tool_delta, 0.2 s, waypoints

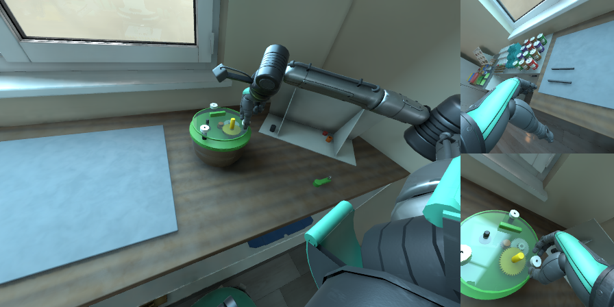R 82 292 454, 1 100 2, 1 -2 100, 31, tips 15 24 124, 24 70 125, 7 70 125, -10 40 66, -21 39 60. L -525 238 -79, 0 100 0, 90 0 -43, 96, tips 15 12 123, 21 -106 124, 4 -106 125, -13 -107 122, -28 -104 102. Base. Head -35 35. Camera 450, 8 70 71, 99 -11 0

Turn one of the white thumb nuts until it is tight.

R499498500499502445499t500501500i500500500m500500500r500500499l500500500 L500500500500500500500 B500500500
